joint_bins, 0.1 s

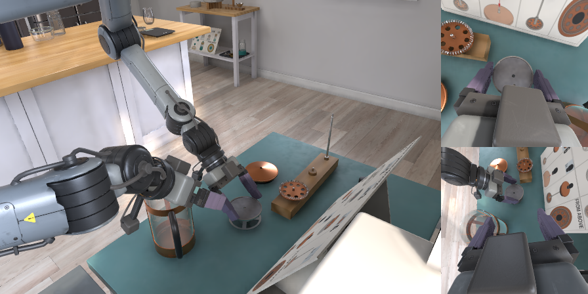R joints 0 29 -51 113 -34 -36 21, 276 55 214, 19 68 -71, 97 -26 0, 94. L joints -29 22 -19 93 1 -14 12, 319 214 57, 67 -22 -71, -32 -95 0, 88. Torso joints 672. Base. Camera 528 -390 636, -34 77 -53, 93 37 -6

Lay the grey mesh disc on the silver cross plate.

128 128 128 128 128 128 128 255 128 128 128 128 128 128 128 212 128 128 128 128
